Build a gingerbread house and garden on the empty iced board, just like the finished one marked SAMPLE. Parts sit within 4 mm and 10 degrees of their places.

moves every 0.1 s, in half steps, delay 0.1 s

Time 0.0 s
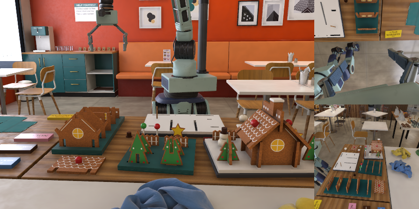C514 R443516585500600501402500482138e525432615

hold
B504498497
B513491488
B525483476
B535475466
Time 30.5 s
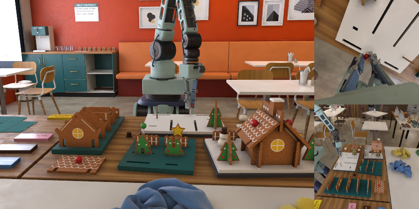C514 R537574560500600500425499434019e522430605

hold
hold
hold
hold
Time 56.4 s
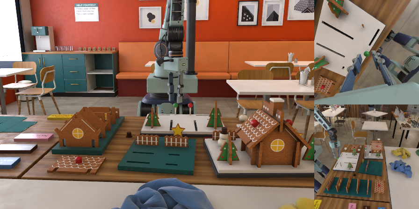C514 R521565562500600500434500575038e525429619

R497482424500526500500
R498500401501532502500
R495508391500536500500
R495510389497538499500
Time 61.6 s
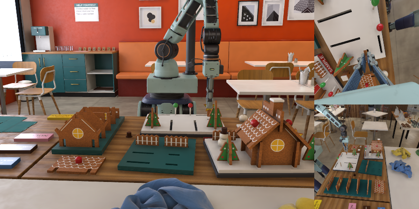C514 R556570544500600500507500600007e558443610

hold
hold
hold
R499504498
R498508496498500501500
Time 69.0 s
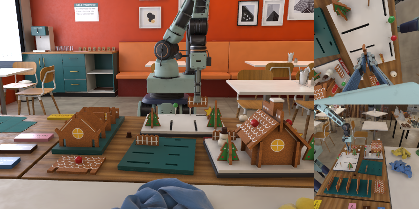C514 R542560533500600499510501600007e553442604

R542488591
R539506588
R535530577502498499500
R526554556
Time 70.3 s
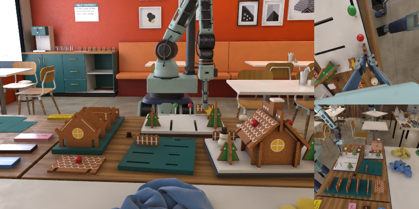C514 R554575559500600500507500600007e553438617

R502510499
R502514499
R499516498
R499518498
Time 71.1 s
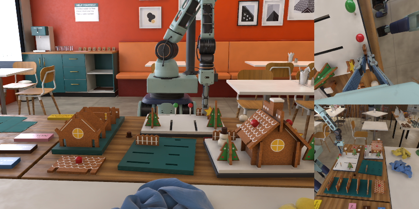C514 R554580559500600500506500600007e556441613

hold
R500502500500500500518
hold
hold
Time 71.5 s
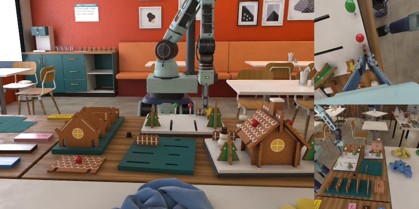C514 R554580559500600500506500600016e556441613

hold
R500500500
hold
R500482500
R500450500e482480537
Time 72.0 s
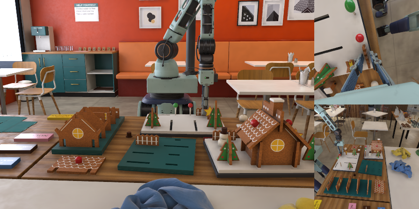C514 R554580559500600500506500600025e556441613

R491432487
R472438461500502500500
R451458435
R440484423501502502500
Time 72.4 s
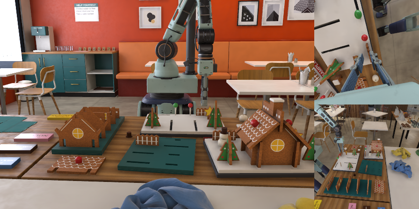C514 R550567554500600500507500600025e550437617

R435500417501502502500
R434506415500502500500
R434506415500504500500
R435506417
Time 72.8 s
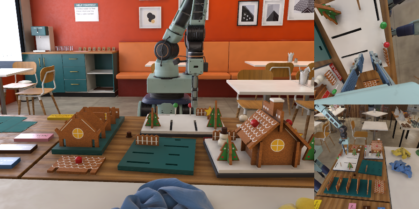C514 R537567538500600501508499600025e551441604

R436508416497502499500
R435508417497502499500
R435506417498502501500e485542431
R437506418498502501500e482546433
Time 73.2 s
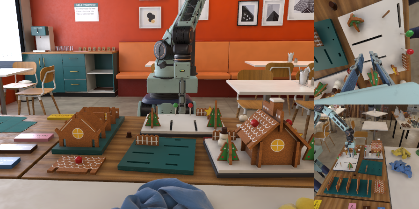C514 R522568519500600501511499599025e549450587

R435506417498504501500e472546431
R434506415497504499500e464548433
R435508417
R436508419497502499500
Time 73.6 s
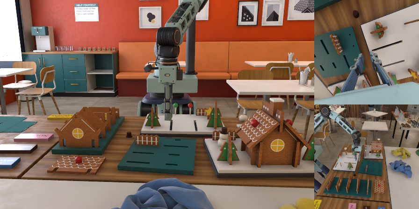C514 R506570499500600501513499599025e540464568

R438506420
R443506424498504501500
R453508439
R469512460
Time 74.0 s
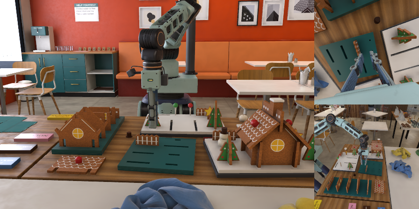C514 R493571482500600502515498599025e528477556

R485510481
R496506493
R501500497
hold
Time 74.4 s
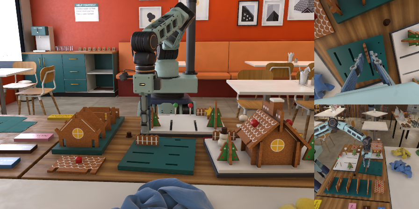C514 R490573478500600501515499599025e526480554

hold
R500520500
R503540501
R503546501
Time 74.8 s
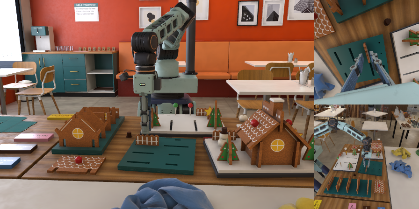C514 R490574478500600500515500599025e526480554

R500534500
R498518501
R500506500
hold
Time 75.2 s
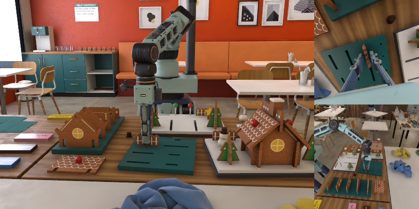C514 R490582478500600500515500599025e526483553

R500500500500500500475
R500500500
hold
hold
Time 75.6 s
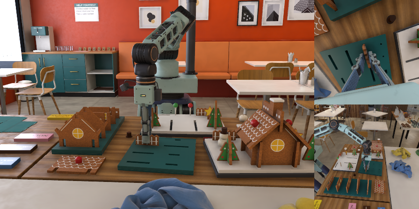C514 R490582478500600500515500599011e526483553

hold
hold
R500496500
R500482500
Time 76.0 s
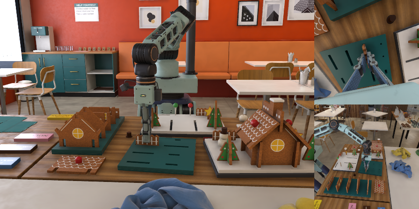C514 R490582478500600500515500599007e526483553

R500464504
R503454523
R507450546500498500500e530444534
R510450569
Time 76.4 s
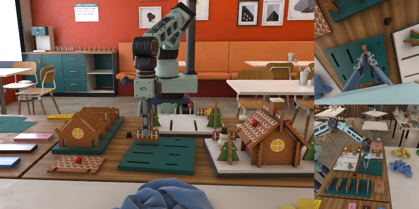C514 R491574481500600500515500599007e529475558

R514450584502498499500
R515450590
R515450590503498501500
R515452590503496501500
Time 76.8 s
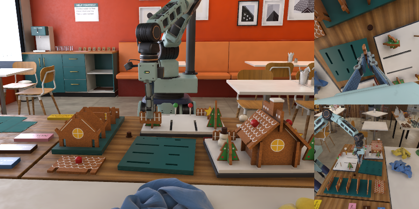C514 R494563500500600499514501599007e535457572

R514454593503496501500
R514464597e512442580
R515478599503498501500e507448580
R516496601503496501500e497452579
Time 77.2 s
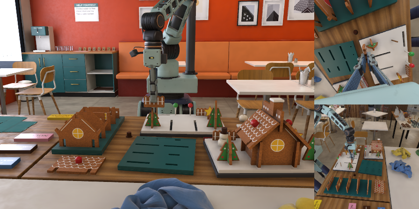C514 R497555517500600499512501599007e537446586

R516508601e490458574
R516516601503498501500e483462573
R516522601503496501500e477466571
R515536594e477476554
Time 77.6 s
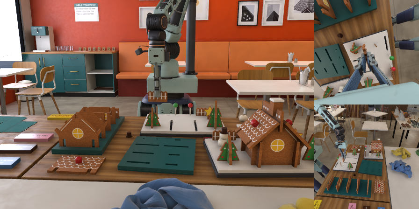C514 R500556540500600499509501600007e535435604

R512552585502498499500e483486532
R509562568502498499500
R509564550
R504552532
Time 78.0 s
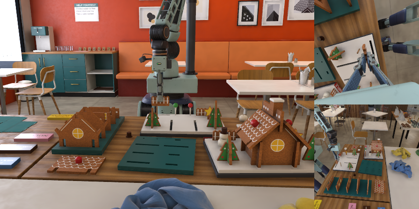C514 R504569559500600500507500600007e532433609

R501534518
R501516506
hold
hold
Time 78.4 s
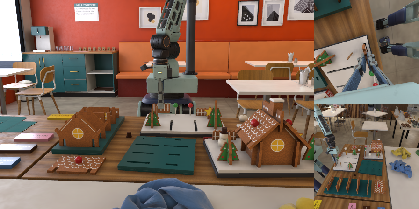C514 R504575563500600500507500600007e532434606

hold
R500504500
R501508502
R501514502
R499516503
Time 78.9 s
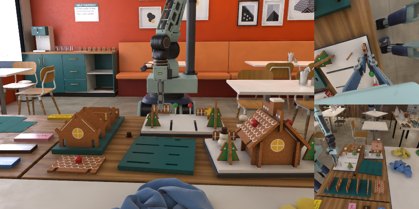C514 R504576563500600500507500600007e532434605

R499518503
R498518501
R500512500
hold
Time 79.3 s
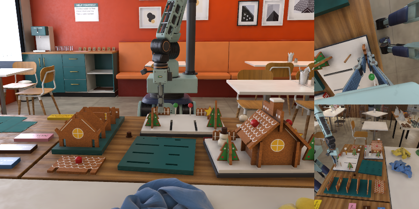C514 R504580563500600500507500600007e533436601

hold
R502502499500498500518
hold
R500502500500500500500
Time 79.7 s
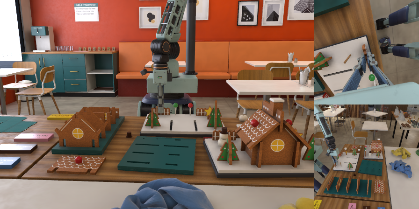C514 R504580563500600500506500600007e533436601

hold
hold
hold
R502482499
